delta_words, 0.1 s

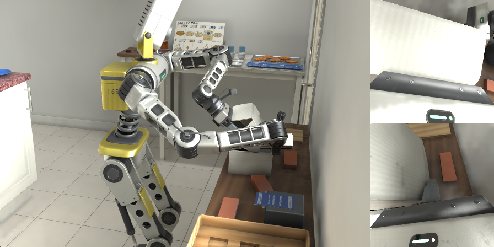R 342 636 1473, 18 61 77, 98 -9 -16, 0. L 223 592 1523, 74 67 -12, -15 0 -99, 71. Base. Camera 732, 1 35 94, 100 -2 0

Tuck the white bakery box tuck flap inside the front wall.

R down 2 tipaway 0 open 1 L right 5 down 30 near 1 tipleft 1 B500500500
